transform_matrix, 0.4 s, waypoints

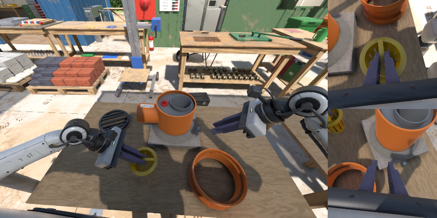R 460 -157 215, 23 51 -83, 91 -41 0, 26. L 326 123 126, 8 -64 -77, -99 -12 0, 11. Base. Camera 150 11 611, 70 10 -71, 14 -99 0
right matrix: 0.337 0.913 0.230 0.460 0.759 -0.408 0.507 -0.157 0.556 0.003 -0.831 0.215; gripper: 0.026
left matrix: 0.094 -0.993 0.076 0.326 -0.760 -0.121 -0.639 0.123 0.643 0.002 -0.766 0.126; gripper: 0.011
base: 0.000 0.000 0.000

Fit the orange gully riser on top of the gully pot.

right matrix: 0.333 0.913 0.238 0.421 0.738 -0.409 0.537 -0.226 0.587 -0.003 -0.810 0.136
left matrix: 0.094 -0.993 0.077 0.326 -0.760 -0.122 -0.638 0.122 0.643 0.002 -0.766 0.133; gripper: 0.001
